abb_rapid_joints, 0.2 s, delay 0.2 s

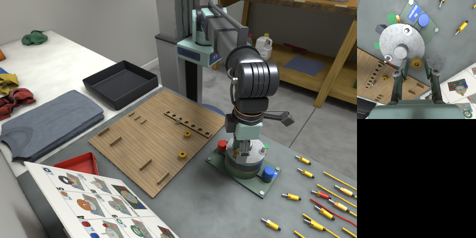R joints 47 99 196 196 0 -99 90, 619 -620 120, 0 0 -100, 67 -74 0, 40. Torso joints 546. Camera 762 -977 581, -53 51 -68, 73 68 -6
MoveAbsJ [47.4,98.9,196.1,196.2,-0.2,-99.1,90.2], vmax, fine, tool0;
g_MoveTo 39.5;
Set_torso [546.5];

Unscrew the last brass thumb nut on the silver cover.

g_MoveTo 18.5;
